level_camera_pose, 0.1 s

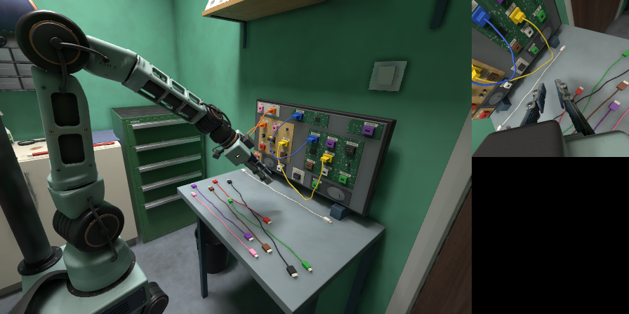R 111 332 669, 67 72 19, 1 24 -97, 26. Base. Camera 488, 1 37 93, 100 -2 0
R528583417567572519501524403026 B500500500

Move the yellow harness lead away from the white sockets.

R531584418563575522492534406026
